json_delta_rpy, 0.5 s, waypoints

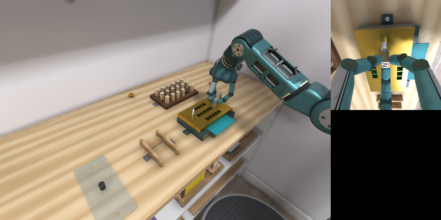R 417 3 883, 1 7 -100, -88 47 2, 14, tips 0 -16 152, 14 8 152, -12 7 152. Base. Camera 95 487 1261, 62 -47 -63, -58 -81 2

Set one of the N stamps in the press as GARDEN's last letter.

{"arm": {"position": {"x": -0.2, "y": 0.0, "z": 7.1}, "grip": 0.13, "thumb": {"thumb_x": 0.0, "thumb_y": -2.0, "thumb_z": 0.0}, "index": {"index_x": 2.0, "index_y": 1.0, "index_z": 0.0}, "middle": {"middle_x": -3.3, "middle_y": 1.8, "middle_z": 0.0}}}
